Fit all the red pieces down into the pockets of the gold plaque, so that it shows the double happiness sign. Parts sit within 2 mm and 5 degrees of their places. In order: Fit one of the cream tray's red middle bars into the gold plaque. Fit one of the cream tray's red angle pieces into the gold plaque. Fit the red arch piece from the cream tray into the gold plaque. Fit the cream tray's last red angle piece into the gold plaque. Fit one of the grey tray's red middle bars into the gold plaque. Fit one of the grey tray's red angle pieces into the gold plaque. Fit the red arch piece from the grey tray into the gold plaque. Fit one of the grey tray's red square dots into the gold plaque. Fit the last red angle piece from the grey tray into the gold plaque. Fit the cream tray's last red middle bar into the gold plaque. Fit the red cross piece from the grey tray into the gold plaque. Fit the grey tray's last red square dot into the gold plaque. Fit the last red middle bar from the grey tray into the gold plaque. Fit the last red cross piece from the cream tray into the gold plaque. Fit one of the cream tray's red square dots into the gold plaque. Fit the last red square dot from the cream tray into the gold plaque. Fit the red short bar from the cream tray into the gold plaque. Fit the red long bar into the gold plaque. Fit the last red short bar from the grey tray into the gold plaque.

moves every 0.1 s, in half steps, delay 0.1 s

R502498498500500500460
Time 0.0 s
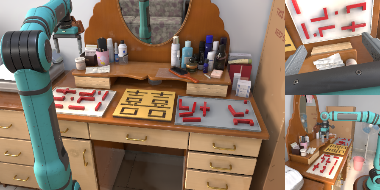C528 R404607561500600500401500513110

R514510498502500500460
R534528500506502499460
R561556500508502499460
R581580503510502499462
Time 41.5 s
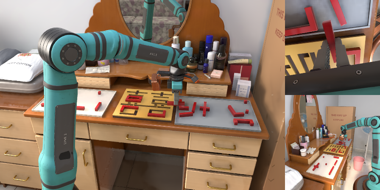C528 R537661521501600500490500400013

R415514588500510502500
R430522571500510502500
R449526552500510500500
R470520527
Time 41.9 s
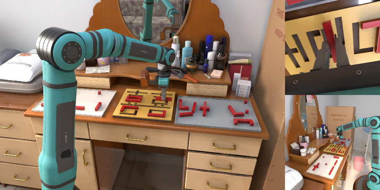C528 R523663536500600499485499401013

R486510511502504500500
hold
hold
hold
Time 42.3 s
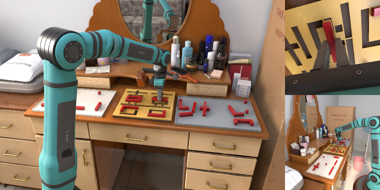C528 R520666540500600500481500402013

R498508500
R498518500
R498524500
R498522498
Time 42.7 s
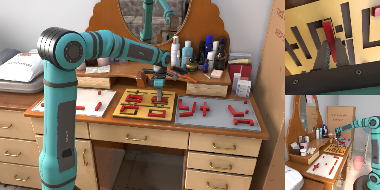C528 R520667540500600500481500402013

R498520498
R498518498
R498512498
R498506498
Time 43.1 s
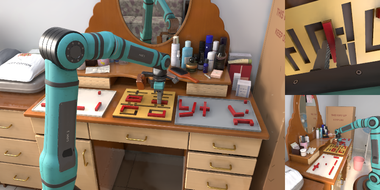C528 R520671540500600500481500402013

hold
hold
R498500498500500500513
hold
R498498498
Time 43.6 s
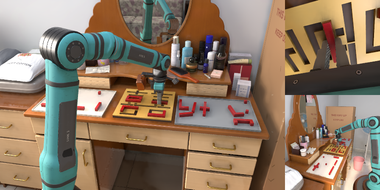C528 R520672540500600500481500402016

hold
hold
hold
hold
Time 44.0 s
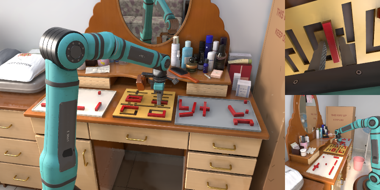C528 R520672540500600500481500402026

R498480498
R504460497500502500500
R525436493500512500500
R554424486500524500500
R589432478500538500500
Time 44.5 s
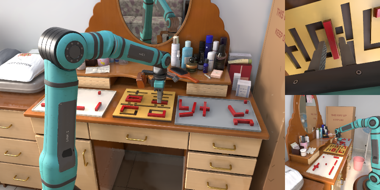C528 R520667539500600500480500402026

R616450470500550500500
R633474464500556500500
R640488464500558500500
R642494463499558498500
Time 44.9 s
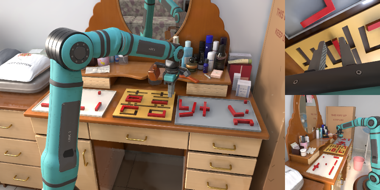C528 R537658536499600500457500410026

R643496463499558498500
R643498460499558498500
R644498461500558497500
R643498463500558497500
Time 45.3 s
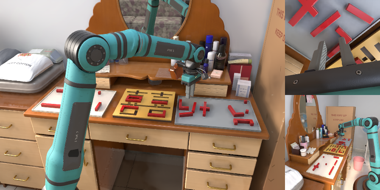C528 R561658530499600500430499429026

R643498462500558497500
R641502462500558500500
R641508461500558500500
R634520464501558498500
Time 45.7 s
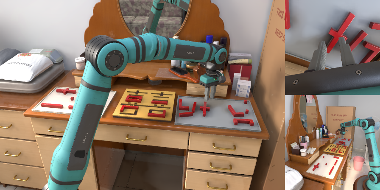C528 R584658524499600500411499455026

R623534467499556497500
R593544476499546498500
R563548483498536498500
R529534492
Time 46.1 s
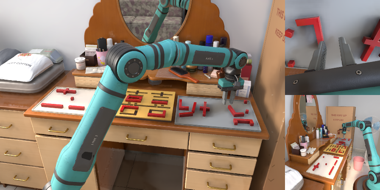C528 R605663519499600500401499485026

R511516495500510498500
hold
hold
hold
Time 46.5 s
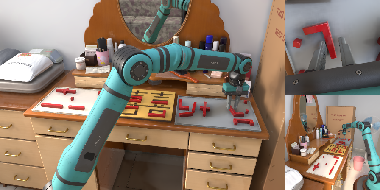C528 R609668518500600500400500494026

R506500498
R512504499
R512514499
R508522498
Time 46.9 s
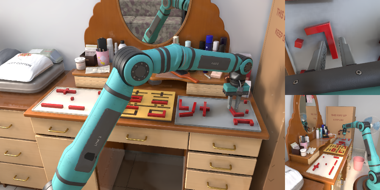C528 R610669518500600500400500494026

R502524498
R498520498
hold
R498504500
